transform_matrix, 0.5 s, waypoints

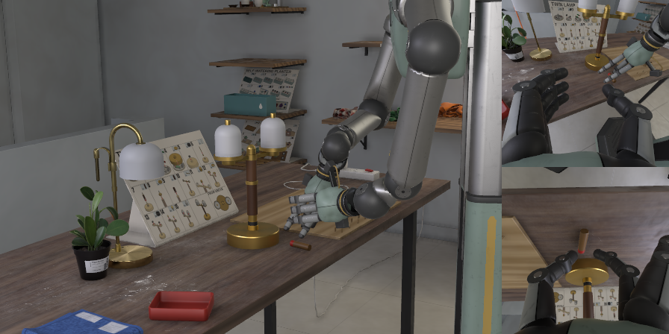R 345 24 75, 31 -12 -94, 35 94 0, 24, tips 0 -21 145, 23 103 129, 0 20 146, -23 103 129. L 324 304 202, 61 -74 -27, -77 -64 1, 52, tips 0 36 145, 23 -34 147, 0 -34 147, -23 -34 147. Base. Camera 194 1964 653, 15 -97 -21, -99 -15 -2
right matrix: -0.882 0.353 0.311 0.345 0.333 0.936 -0.117 0.024 -0.333 0.000 -0.943 0.075; gripper: 0.024; thumb: 0.000 -0.021 0.145; index: 0.023 0.103 0.129; middle: 0.000 0.020 0.146; ring: -0.023 0.103 0.129
left matrix: 0.178 -0.769 0.615 0.324 -0.205 -0.640 -0.741 0.304 0.962 0.006 -0.271 0.202; gripper: 0.052; thumb: 0.000 0.036 0.145; index: 0.023 -0.034 0.147; middle: 0.000 -0.034 0.147; ring: -0.023 -0.034 0.147
base: 0.000 0.000 0.000

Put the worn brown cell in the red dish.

right matrix: -0.789 0.555 0.266 0.360 0.516 0.832 -0.204 0.016 -0.334 -0.024 -0.942 0.020; gripper: 0.026; thumb: 0.000 -0.022 0.145; index: 0.023 0.102 0.130; middle: 0.000 0.021 0.146; ring: -0.023 0.102 0.129
left matrix: 0.177 -0.769 0.614 0.324 -0.205 -0.640 -0.741 0.304 0.963 0.005 -0.271 0.202; gripper: 0.053; thumb: 0.000 0.037 0.145; ring: -0.023 -0.035 0.146
